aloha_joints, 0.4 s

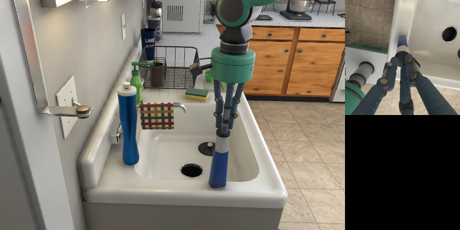R joints -60 10 20 100 0 50 96, 355 557 203, 0 0 -100, 59 81 0, 18. Torso joints 163. Camera -322 686 603, 88 1 -48, 2 -100 2
[-1.042, 0.174, 0.348, 1.739, 0.001, 0.881, 1.674, 0.14, 0.163]

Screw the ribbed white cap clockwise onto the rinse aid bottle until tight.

[-1.043, 0.179, 0.352, 1.740, 0.001, 0.872, 1.674, 0.11, 0.163]
